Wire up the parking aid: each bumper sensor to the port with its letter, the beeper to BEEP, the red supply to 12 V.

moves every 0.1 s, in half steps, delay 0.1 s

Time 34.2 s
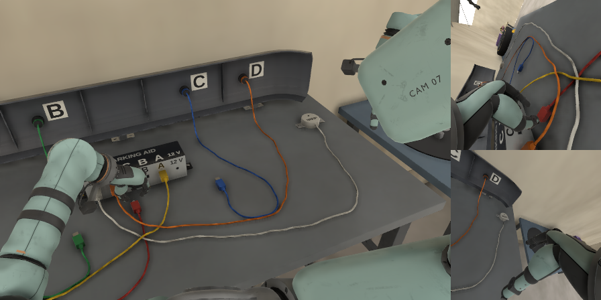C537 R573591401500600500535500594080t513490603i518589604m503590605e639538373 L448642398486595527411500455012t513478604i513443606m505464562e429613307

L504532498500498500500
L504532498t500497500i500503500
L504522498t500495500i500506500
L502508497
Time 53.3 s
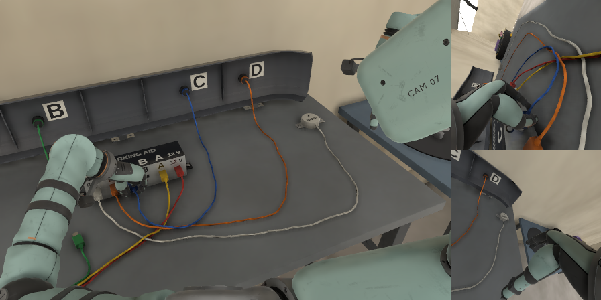C537 R573591401500600500535500594080t513490603i518589604m503590605e639538373 L446645405488595529408500461006t513476605i513451606m506463562e432614314

Lt500495500i500501500m499500500
Lt500497501m500500501
Lt500499500i500501500m500500501
Lt500492497i501509497m500500498
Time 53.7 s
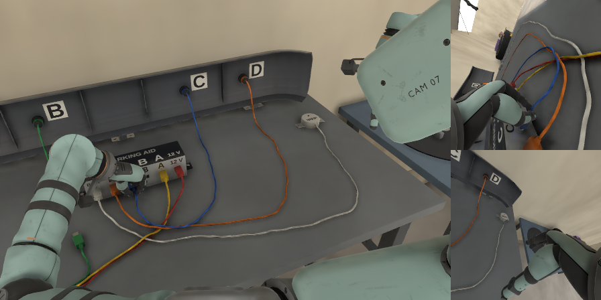C537 R573591401500600500535500594080t513490603i518589604m503590605e639538373 L446645404488595529408500461000t513470605i514453606m505463562e432614314

hold
L501496503m500500497
L499496506m500500497
L497496510t500492497i501508497
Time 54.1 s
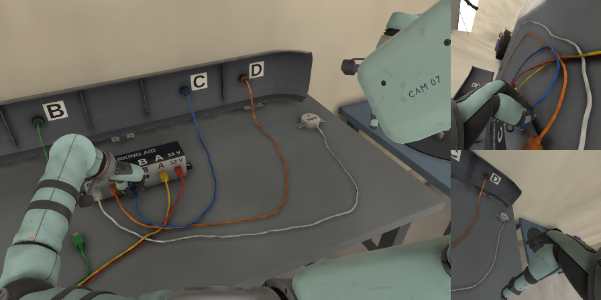C537 R573591401500600500535500594080t513490603i518589604m503590605e639538373 L446645405488595529408500461000t514469604i514455605m505463560e432614314

L495496513t500490497i502509497m500500497
L492498514t499489497i502511496
L488498516t499489496i502511495m500500497
L488496516t498489496i501512495
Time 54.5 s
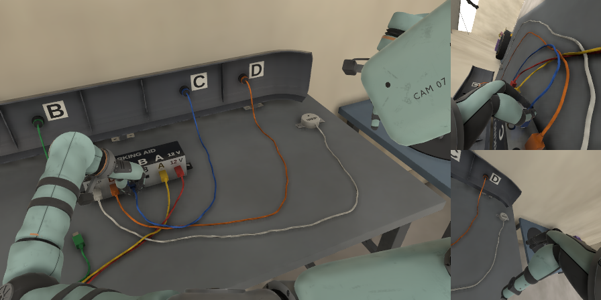C537 R573590401500600500535500594080t513490603i518589604m503590605e639538373 L445645406488595529408500461000t516466604i515456605m505463556e433614316

L487496518m500500498
Lm500499498
L488496516
hold
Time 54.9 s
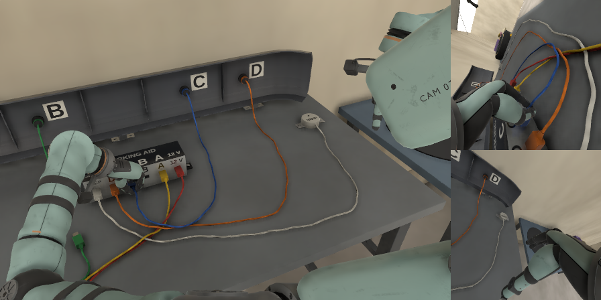C537 R574590401500600500535500594080t513490603i518589604m503590605e639539373 L444645407488595528408500462000t517465603i515455605m505463554e434614318

L491490511502498501500t497492497i501511495
hold
L494490510t497494498i500509497
L500488504t497495498i500508497
